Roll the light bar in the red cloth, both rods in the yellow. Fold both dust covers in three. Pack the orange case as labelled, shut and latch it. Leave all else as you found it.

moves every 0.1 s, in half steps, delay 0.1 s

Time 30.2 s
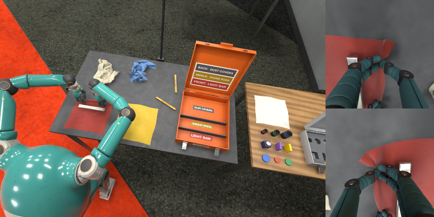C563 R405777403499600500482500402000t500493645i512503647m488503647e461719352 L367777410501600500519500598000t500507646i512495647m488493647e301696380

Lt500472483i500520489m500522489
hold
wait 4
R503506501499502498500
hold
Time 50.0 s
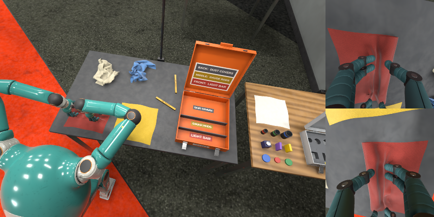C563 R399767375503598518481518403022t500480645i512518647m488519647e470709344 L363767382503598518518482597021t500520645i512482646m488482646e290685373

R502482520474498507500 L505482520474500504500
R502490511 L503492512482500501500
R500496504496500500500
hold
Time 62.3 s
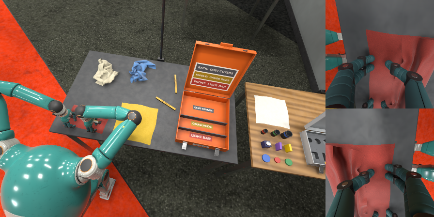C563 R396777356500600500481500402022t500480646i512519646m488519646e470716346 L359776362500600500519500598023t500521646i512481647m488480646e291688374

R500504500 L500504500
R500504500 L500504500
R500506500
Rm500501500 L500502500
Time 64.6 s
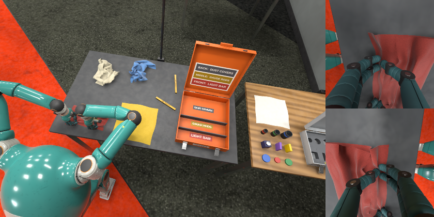C563 R396777358500600500481500402000t500492647i512505648m488505648e470716346 L360777364500600500519500598000t500510646i512494647m488496647e292689375

Rt500527484i500480489m500482489 Lt500475486i500518491m500516490
R500506500t500528483i500478488m500480489 Lt500473484i500520490m500519489
hold
Li500519490
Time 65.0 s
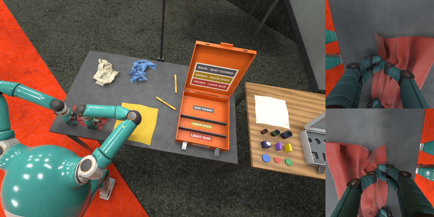C563 R396777359500600500481500402000t500496645i512504647m488504646e470716346 L360777365500600500519500598000t500506645i512495646m488497646e292689375

hold
R499502498 L498500501
R499498498 L498496501
R499492498 L499490503
R500488500 L501486502
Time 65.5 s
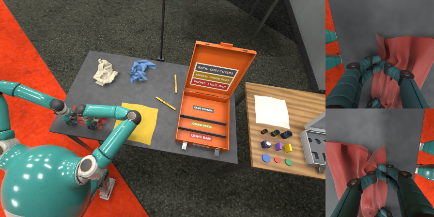C563 R395777358500600500481500402000t500496645i512504647m488504646e469716346 L360777365500600500519500598000t500506645i512495646m488497646e291689375

R500486500499500498500 L501486502
R500484500 L501486502
R499482503 L500482504498500501500
R501480506498498501500 L500478507496500500500
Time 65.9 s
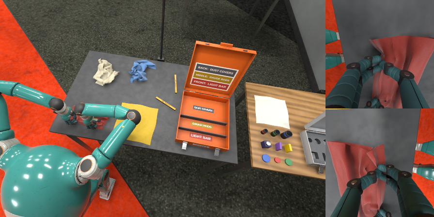C563 R395774358501600500481500402000t500496645i512504647m488504646e469714346 L360774365500600500519500598000t500506645i512495646m488497646e291688374

R502476508496498500500 L502476511496500500500
R501474509494500501500 L502476511496500500500
R502474511494500501500 L502474511496500500500
R503474512496500500500 L502474511496500500500
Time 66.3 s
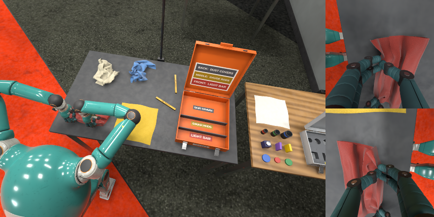C563 R395769360500600497482497402000t500496645i512504647m488504646e469713346 L361769367500600497519503598000t500506645i512495646m488497646e289687374

R504476514496500500500 L501476513494500501500
R503478517494500501500 L503480517494500501500
R504480519494500501500 L502482520494500501500
R502482520494500501500 L503482521
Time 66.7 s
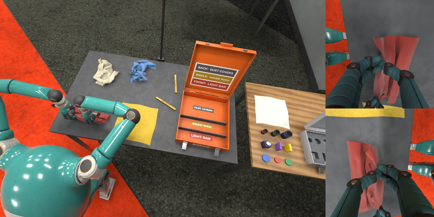C563 R396764364499600493482493402000t500496645i512504647m488504646e468711346 L361763370499600493519507598000t500506645i512495646m488497646e289687373

R502484520496500500500 L503482521496500500500
R503484521496500500500e492490502 L503482521494500501500e507496500
R505482520494500501500 L502484520494500501500
R505482520494500501500 L503484521494500501500
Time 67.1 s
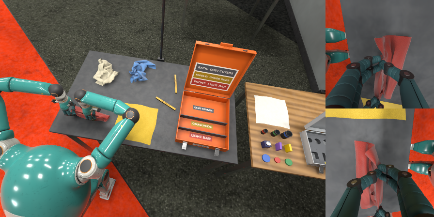C563 R397760367499599489482489402000t500496645i512504647m488504646e467710347 L362760374499599489519511598000t500506645i512495646m488497645e289687373

R503486517496500500500 L501486518
R501494509497500499500 L501492509498500501500
R501498502
hold
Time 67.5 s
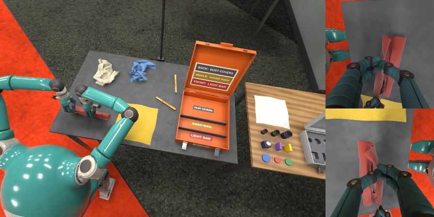C563 R397758371498599486482486403000t500496645i512504647m488504646e466709347 L362757377498599486519514597000t500506645i512495646m488497645e291687374

hold
hold
hold
hold
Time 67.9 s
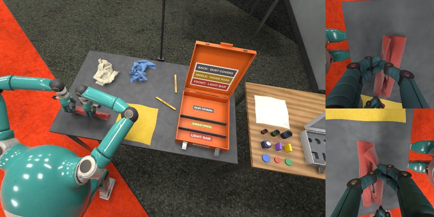C563 R397758371498599486482486403000t500496645i512504647m488504646e466709347 L363757377498599486519514597000t500506645i512495646m488497645e291687374

hold
hold
hold
hold
hold
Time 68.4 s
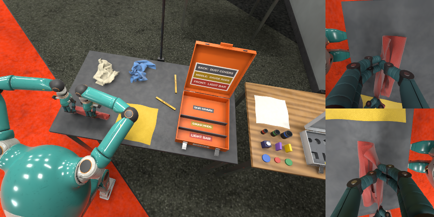C563 R397758371498599486482486403000t500496645i512504647m488504646e466709347 L363757377498599486519514597000t500506645i512495646m488497645e291687374

hold
hold
hold
hold
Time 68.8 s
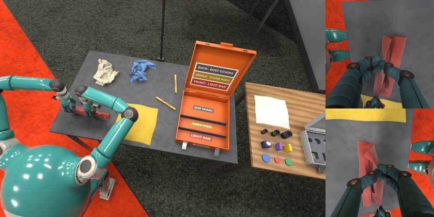C563 R397758371498599486482486403000t500496645i512504647m488504646e466709347 L363757377498599486518514597000t500506645i512495646m488497645e291687374

hold
hold
hold
hold
hold
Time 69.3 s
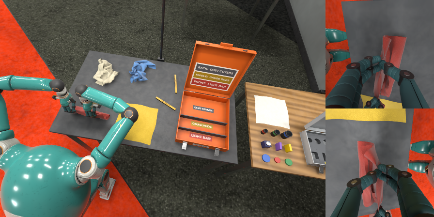C563 R397758371498599486482486403000t500496645i512504647m488504646e466709347 L363757377498599486518514597000t500506645i512495646m488497645e291687374

hold
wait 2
R502500511498500501500 L500500512498500501500
R505498523496500500500 L503500524496500500500
R505498527496500500500 L505500527496500500500
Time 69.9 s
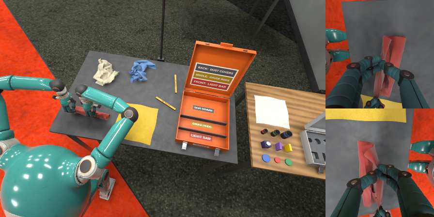C563 R397757371498599486482485403000t500496645i512504647m488504646e466709347 L363757378497599486518515597000t500506645i512495646m488497645e291687374

R505498527496500500500 L505498527496500500500
R506498525 L506498525
R504498526497502502500 L504500526497500502500
R505500527497502502500 L505500527497500502500
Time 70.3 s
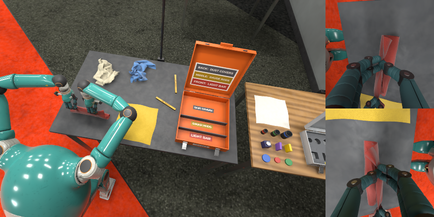C563 R398757377498598482482482403000t500496645i512504647m488504646e463710349 L364757384497598482518518597000t500506645i512495646m488497645e293689376

R505502527496500500500 L505502527496500500500
R504506526496500500500 L504506526496500500500
R504510526494500501500 L504512526494500501500
R504514526494500501500e488506507 L504514526494500501500
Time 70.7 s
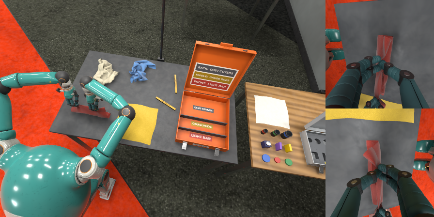C563 R399758383497598479481479404000t500496645i512504647m488504646e461712351 L365757389497598479518521596000t500506645i512495646m488497645e296692377

R504516526494500501500e485504509 L504516526494500501500
R503516524496500500500 L504516526496500500500
R505516523496500500500 L505518523496500500500
R505518520494500501500 L502518520494500501500
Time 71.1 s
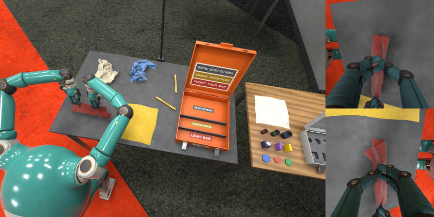C563 R400761388496597475482474405000t500496645i512504647m488504646e458713353 L366761395496597474518526595000t500506645i512495646m488497645e300695379

R503520517494500501500 L501520518494500501500
R502522515494500501500 L503520517494500501500
R502522515494500501500 L502522515494500501500
R504522514494500501500 L503522512496500500500
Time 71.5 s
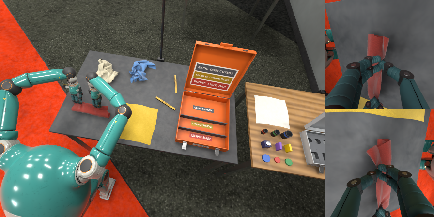C563 R401765392495595470482470406000t500496645i512504647m488504646e455716355 L366765399495595470518531594000t500506645i512495646m488497645e304700381

R502522511496500500500 L502524511496500500500
R501524509496500500500 L501526509496500500500
R501526506496500500500 L500526507496500500500
R500528504496500500500 L501526506496500500500
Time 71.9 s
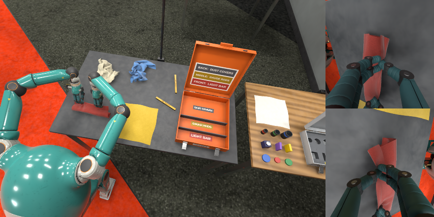C563 R401770395494594466482465408000t500496645i512504647m488504646e452721357 L367771401494594466518535592000t500506645i512495646m488497645e307705383

R502526503496500500500 L500526504497500502500
R501516502 L500518500
L500506500e507496500
hold
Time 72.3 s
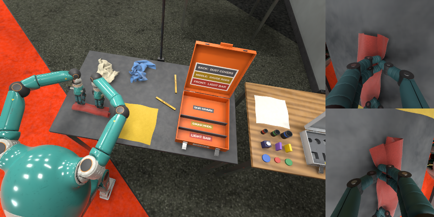C563 R401775395494593463482463409000t500496645i512504647m488504646e451723357 L367775402493593464518537591000t500506645i512495646m488497645e308707383

hold
hold
R500502504 L499502505499500498500
R502506508 L500504507
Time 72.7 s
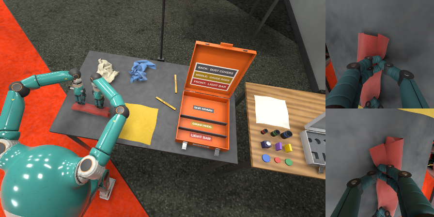C563 R401775395494593464482463409000t500496645i512504647m488504646e451723357 L367775402494593464518537591000t500506645i512495646m488497645e309707383

R502506511498500501500 L501506509
R502506508 L501506509
R501504506 L501504506
L501502502498500501500
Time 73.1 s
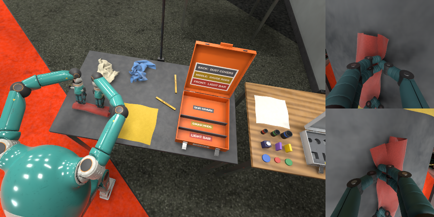C563 R402776397494593463483462409000t500496645i512504647m488504646e449724358 L367776404494593463518537591000t500506645i512495646m488497645e310708383

hold
hold
Rt500525484i500480489 Lt500476485m500517491
Rt500516490i500487493m500488494 Lt500484490i500511494m500510494
Rt500499497i500502498m500503498 Lt500500497i500498498m500496499
